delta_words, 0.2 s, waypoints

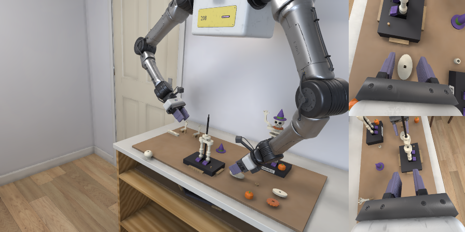R 60 358 1056, 59 63 -51, -65 -1 -76, 30. L 294 510 873, -53 70 47, 66 0 75, 52. Base. Camera 1366, 2 32 95, 100 -5 0

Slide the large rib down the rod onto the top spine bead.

R right 0 L down 13 tipaway 0
